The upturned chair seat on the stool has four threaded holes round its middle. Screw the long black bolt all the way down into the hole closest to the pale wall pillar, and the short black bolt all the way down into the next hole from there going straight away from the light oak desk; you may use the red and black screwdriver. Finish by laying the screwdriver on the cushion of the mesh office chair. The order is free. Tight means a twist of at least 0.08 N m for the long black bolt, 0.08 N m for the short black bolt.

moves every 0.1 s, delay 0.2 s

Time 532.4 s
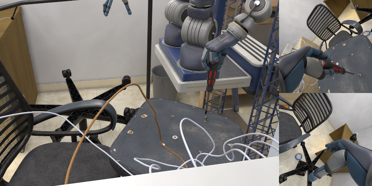C531 R478583554500600500402500482081t513490603i518589604m503590605r489590602e562506608 L560600462495600497597505524020t510480604i519448604m504445605r492463547e564506526

L501499500
hold
hold
hold
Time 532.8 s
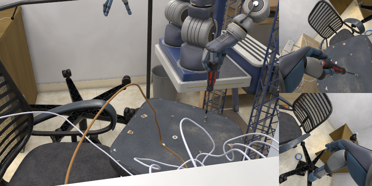C531 R478583554500600500402500482081t513490603i518589604m503590605r489590602e562506608 L560601462495600498596505527021t511480604i519448604m504445605r492463547e564506526

L501502500
L501504500
L501504500
L501504501
L500503501
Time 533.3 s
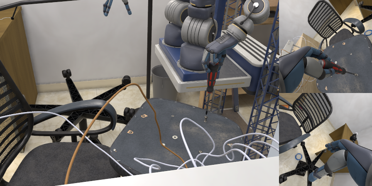C531 R478583554500600500402500482081t513490603i518589604m503590605r489590602e562506608 L560602462495600498596505527021t511480604i519448604m504445605r492463547e563506524

L500502500
L501502500
L501502500
hold
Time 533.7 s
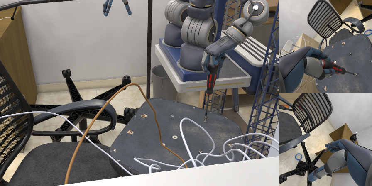C531 R478583554500600500402500482081t513490603i518589604m503590605r489590602e562506608 L560604462495600498596505527021t511480604i519448604m504445605r492463547e562507523

hold
L500501502
L500501502500504500500
L501501502500524500500
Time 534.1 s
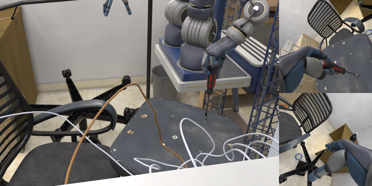C531 R478583554500600500402500482081t513490603i518589604m503590605r489590602e562506608 L560604462495600498596505527021t511480604i519448604m504445605r492463547e562507523

L502501502500546500500
L503501501501556500500t502478493m501517492
L503501501501559500500
L503501500501559500500
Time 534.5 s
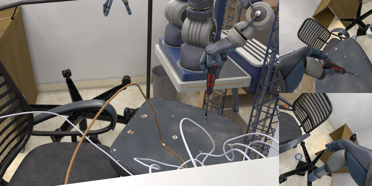C531 R478583554500600500402500482081t513490603i518589604m503590605r489590602e562506608 L560604463495600500596505472021t511480604i519448604m505445605r492463547e553511508

L502501500500557500500
L502501500500546500500m498515493
L502501499500533499500
L502501499500527499500e486504497
